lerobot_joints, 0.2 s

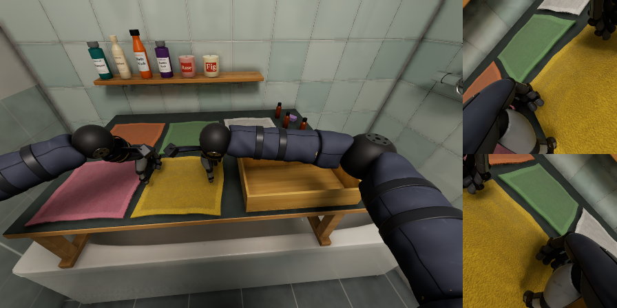R joints 89 15 -88 97 54 -80 73, 557 48 52, 0 0 -100, 98 19 0, 52, tips 15 14 125, 21 80 125, 4 80 126, -12 81 122, -27 83 109. L joints 84 60 -82 111 65 -65 42, 559 238 53, 0 0 -100, -97 23 0, 52, tips 15 -14 125, 21 -80 125, 4 -80 125, -12 -81 122, -27 -83 109. Torso joints 542. Base. Head -3 39. Camera 136 -4 465, 78 -4 -63, -5 -100 0
{"right_j1.pos": 89.1, "right_j2.pos": 14.9, "right_j3.pos": -87.9, "right_j4.pos": 96.9, "right_j5.pos": 54.2, "right_j6.pos": -80.3, "right_j7.pos": 73.4, "right_grip.pos": 54, "right_thumb_x.pos": 15.5, "right_thumb_y.pos": 13.9, "right_thumb_z.pos": 124.6, "right_index_x.pos": 20.8, "right_index_y.pos": 80.3, "right_index_z.pos": 125.4, "right_middle_x.pos": 4.2, "right_middle_y.pos": 80.5, "right_middle_z.pos": 125.6, "right_ring_x.pos": -12.2, "right_ring_y.pos": 81.2, "right_ring_z.pos": 121.6, "right_little_x.pos": -27.4, "right_little_y.pos": 82.7, "right_little_z.pos": 109.3, "left_j1.pos": 84.1, "left_j2.pos": 60.4, "left_j3.pos": -81.6, "left_j4.pos": 111.3, "left_j5.pos": 64.8, "left_j6.pos": -65.4, "left_j7.pos": 41.8, "left_grip.pos": 54, "left_thumb_x.pos": 15.1, "left_thumb_y.pos": -13.6, "left_thumb_z.pos": 124.5, "left_index_x.pos": 20.8, "left_index_y.pos": -80.2, "left_index_z.pos": 125.1, "left_middle_x.pos": 4.3, "left_middle_y.pos": -80.2, "left_middle_z.pos": 125.3, "left_ring_x.pos": -12.2, "left_ring_y.pos": -81.4, "left_ring_z.pos": 121.5, "left_little_x.pos": -27.4, "left_little_y.pos": -82.7, "left_little_z.pos": 109.2, "t1.pos": 542.0, "forward.pos": 0.0, "left.pos": 0.0, "turn_left.pos": 0.0, "pan.pos": -2.9, "tilt.pos": 38.9}

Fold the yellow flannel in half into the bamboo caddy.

{"right_j1.pos": 88.7, "right_j2.pos": 14.8, "right_j3.pos": -88.1, "right_j4.pos": 96.7, "right_j5.pos": 53.9, "right_j6.pos": -80.0, "right_j7.pos": 73.4, "right_grip.pos": 54, "right_thumb_x.pos": 15.4, "right_thumb_y.pos": 13.7, "right_thumb_z.pos": 124.5, "right_index_x.pos": 20.8, "right_index_y.pos": 80.5, "right_index_z.pos": 125.5, "right_middle_x.pos": 4.2, "right_middle_y.pos": 80.9, "right_middle_z.pos": 125.5, "right_ring_x.pos": -12.3, "right_ring_y.pos": 81.0, "right_ring_z.pos": 121.6, "right_little_x.pos": -27.5, "right_little_y.pos": 82.8, "right_little_z.pos": 109.3, "left_j1.pos": 83.6, "left_j2.pos": 60.3, "left_j3.pos": -81.8, "left_j4.pos": 111.2, "left_j5.pos": 64.3, "left_j6.pos": -65.0, "left_j7.pos": 41.9, "left_grip.pos": 54, "left_thumb_x.pos": 15.2, "left_thumb_y.pos": -13.2, "left_thumb_z.pos": 124.5, "left_index_x.pos": 20.7, "left_index_y.pos": -80.4, "left_index_z.pos": 125.1, "left_middle_x.pos": 4.3, "left_middle_y.pos": -80.5, "left_middle_z.pos": 125.2, "left_ring_x.pos": -12.2, "left_ring_y.pos": -81.2, "left_ring_z.pos": 121.5, "left_little_x.pos": -27.4, "left_little_y.pos": -82.7, "left_little_z.pos": 109.2, "t1.pos": 541.9, "forward.pos": -0.1, "left.pos": 0.0, "turn_left.pos": 0.0, "pan.pos": -2.8, "tilt.pos": 38.9}
